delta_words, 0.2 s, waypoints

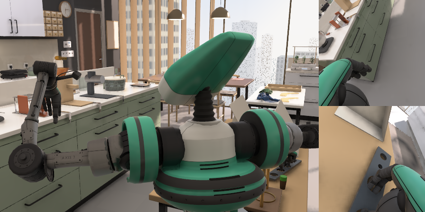R 658 669 1533, 0 100 -1, 71 0 71, 35, tips 15 22 124, 23 72 125, 6 70 125, -9 40 59, -21 40 53. L -396 295 1151, 0 100 0, 24 0 -97, 96, tips 15 12 123, 21 -106 124, 4 -106 125, -13 -107 122, -28 -104 102. Base. Camera 1470, 0 21 98, 100 0 0

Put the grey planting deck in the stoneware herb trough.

R up 50 tipaway 0 close 14t501515497i500492499m500493498r500501499l500501499 L left 1 down 1 near 1 tipaway 0 B500500500
